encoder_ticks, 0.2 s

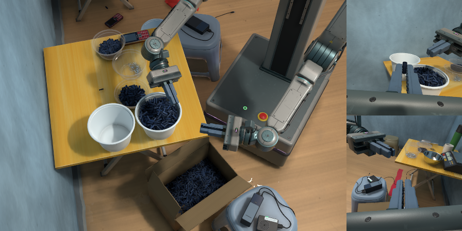R joints -1 16 92 84 -56 88, 561 -192 229, 55 78 -29, 83 -50 24, 2. L joints 12 -10 66 85 -67 78, 598 -52 221, 34 -94 0, -94 -34 0, 7. Torso joints 660. Camera 1253 252 1480, -44 -28 -85, -53 85 -1
2039,2227,3094,3007,1407,3053,2,2190,1938,2803,3020,1290,2937,7,660

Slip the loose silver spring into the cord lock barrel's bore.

2006,2086,3125,3011,1529,3089,0,2190,1938,2803,3020,1290,2937,0,660
